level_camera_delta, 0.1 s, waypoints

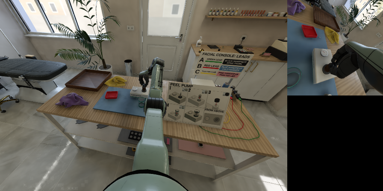R 5 541 762, 0 100 0, -65 0 76, 19, tips 20 36 148, 31 74 150, 8 74 150, -14 52 68. Camera 691, 0 66 75, 100 0 0

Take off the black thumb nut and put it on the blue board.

R500500500500500500486t501516496i499493498m500494497r500499501
